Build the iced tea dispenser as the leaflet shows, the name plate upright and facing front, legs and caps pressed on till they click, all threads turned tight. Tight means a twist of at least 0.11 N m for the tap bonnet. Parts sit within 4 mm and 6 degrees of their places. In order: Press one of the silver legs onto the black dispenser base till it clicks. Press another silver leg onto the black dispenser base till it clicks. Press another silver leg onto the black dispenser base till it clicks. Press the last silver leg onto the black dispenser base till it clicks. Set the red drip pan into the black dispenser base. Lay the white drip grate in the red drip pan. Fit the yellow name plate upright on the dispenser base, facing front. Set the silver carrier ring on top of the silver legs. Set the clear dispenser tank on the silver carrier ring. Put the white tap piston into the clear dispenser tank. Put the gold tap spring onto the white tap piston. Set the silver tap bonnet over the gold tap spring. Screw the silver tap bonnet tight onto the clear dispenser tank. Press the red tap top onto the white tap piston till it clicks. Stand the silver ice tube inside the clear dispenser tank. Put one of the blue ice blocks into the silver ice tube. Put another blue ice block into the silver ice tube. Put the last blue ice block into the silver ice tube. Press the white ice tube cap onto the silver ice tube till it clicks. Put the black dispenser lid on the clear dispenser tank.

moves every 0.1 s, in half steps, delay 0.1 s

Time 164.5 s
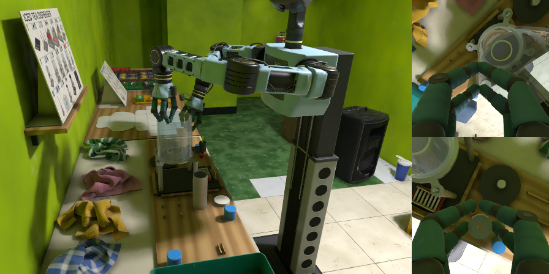C524 R483625568466590474440500580007t519486628i519509627m481523631r481476631e522560655 L466597512500600499548501588000t519503631i519493631m481493631r481505630e527548466

R529374427500524500500t500507498i500491496m500479493r500520493
R529374427500522500500t500512495i500483492m500474489r500526490e440446428
R531374425500522500500r500525490e442440416
R531374425500522500500t500504498i500493497e448432411
R531374425500522500500t500498501i500502501m500482493r500518494e455430404
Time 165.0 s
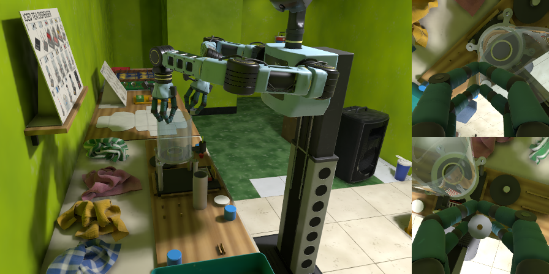C524 R488600554462590480453500588000t519491626i519503624m481522631r481477631e511551643 L466597512500600499548501588000t519503631i519493631m481493631r481505630e527548466

R529374427500522500500t500491504i500512505m500492498r500508498e466426401
R529378425500524500500t500489504i500516506m500497499r500503499e474424398
R532412421500524500500t500496501i500506502m500490497r500511497
R534460418500522500500t500507497i500491496m500480492r500521493
R529528429500522500500t500512495i500483492m500475489r500526490
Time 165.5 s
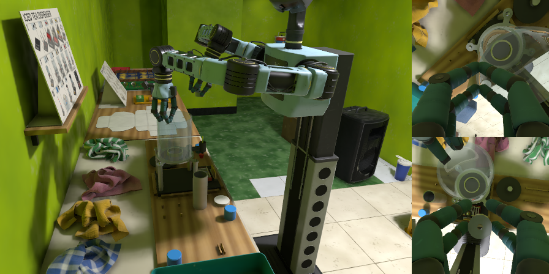C524 R494578540459590487468500595015t519483629i519514629m481523631r481476631e504536624 L466597512500600499548501588000t519503631i519494631m481494630r481504630e527548466

R520582448500520500500m500475490
R512620471t500504499i500494497
R506638487498508500500t500498501i500503502m500482494r500518494
R505638495t500492503i500512505m500493498r500508498
R504630499t500489503i500515505m500497499r500503499
